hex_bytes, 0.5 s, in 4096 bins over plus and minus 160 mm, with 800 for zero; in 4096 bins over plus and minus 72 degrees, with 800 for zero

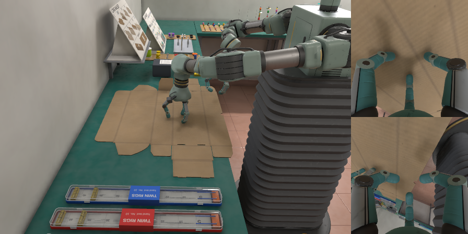R 213 567 1207, -23 90 -38, 95 12 -29, 46, tips 0 -31 133, 27 15 132, -27 15 132. L 26 618 1072, -5 100 -1, -100 -5 1, 67, tips 0 43 145, 37 -22 145, -34 -19 145. Base. Camera 1436, 1 50 86, 100 -2 0

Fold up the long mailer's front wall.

84C88191580B7D2800ACA8008008008008008008008008008008008008008008008278008008008008008007D57E9807800800800
